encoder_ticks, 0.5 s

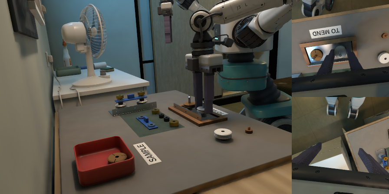R joints 131 10 -94 85 -50 97 -104, 372 8 253, 0 0 -100, 0 100 0, 128. L joints 44 121 -50 129 107 -75 44, 246 464 47, 0 0 -100, -50 86 0, 41. Torso joints 217. Base. Camera 295 1189 273, 17 -95 -24, -98 -16 -8
3538,2163,979,3011,1478,3151,860,128,2545,3428,1482,3513,3263,1194,2544,41,217,0,0,2048

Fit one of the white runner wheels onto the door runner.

3538,2163,979,3011,1478,3151,860,128,2542,3426,1474,3516,3255,1203,2547,54,217,0,0,2048
